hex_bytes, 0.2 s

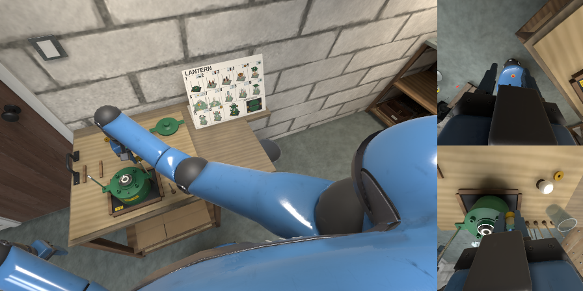R -318 657 384, 5 100 -4, 84 -2 54, 21. L -538 733 38, -8 100 3, 52 2 85, 54. Base. Camera 815, 0 83 56, 100 0 0

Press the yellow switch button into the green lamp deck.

68C60578880683C860D638008008008008008006DB800800800
